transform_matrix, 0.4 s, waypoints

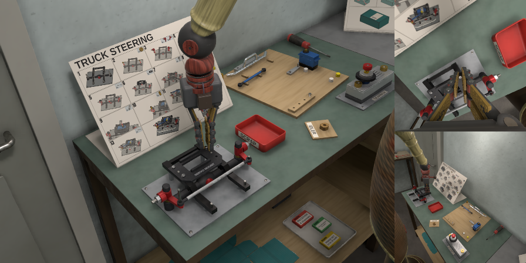R 498 341 959, -1 0 -100, -39 -92 0, 8. Base. Camera -200 773 1621, 68 -40 -61, -55 -83 -7
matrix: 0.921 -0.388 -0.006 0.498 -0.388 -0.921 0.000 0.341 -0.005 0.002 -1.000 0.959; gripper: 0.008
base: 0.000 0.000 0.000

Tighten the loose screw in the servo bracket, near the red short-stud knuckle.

matrix: 0.213 -0.977 -0.007 0.493 -0.977 -0.213 -0.005 0.336 0.003 0.008 -1.000 0.960
